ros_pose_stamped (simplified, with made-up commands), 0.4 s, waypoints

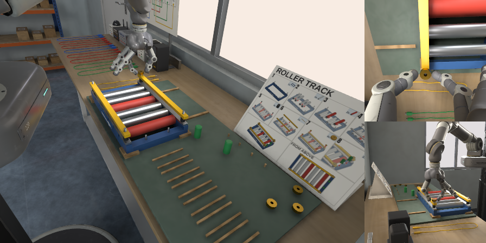R 414 601 946, 0 0 -100, -97 -25 0, 32, tips 0 -29 176, 30 125 157, 0 27 178, -30 125 157. Base. Camera 341 -391 1363, 24 78 -58, 97 -24 8
pose: {position: {x: 0.4144, y: 0.6014, z: 0.9463}, orientation: {x: -0.792, y: 0.611, z: 0.000, w: 0.002}}
gripper: {position: 0.0322}
thumb: {thumb_x: 0.0000, thumb_y: -0.0289, thumb_z: 0.1758}
index: {index_x: 0.0303, index_y: 0.1247, index_z: 0.1569}
middle: {middle_x: 0.0000, middle_y: 0.0266, middle_z: 0.1780}
ring: {ring_x: -0.0303, ring_y: 0.1247, ring_z: 0.1568}
base: {forward: 0.0000, left: 0.0000, turn_left: 0.000}

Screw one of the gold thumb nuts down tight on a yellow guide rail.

pose: {position: {x: 0.4142, y: 0.6014, z: 0.9450}, orientation: {x: -0.942, y: 0.335, z: -0.002, w: 0.001}}
gripper: {position: 0.0314}
thumb: {thumb_x: 0.0000, thumb_y: -0.0293, thumb_z: 0.1757}
index: {index_x: 0.0303, index_y: 0.1238, index_z: 0.1583}
middle: {middle_x: 0.0000, middle_y: 0.0263, middle_z: 0.1779}
ring: {ring_x: -0.0303, ring_y: 0.1243, ring_z: 0.1574}
base: {forward: 0.0001, left: 0.0000, turn_left: 0.001}
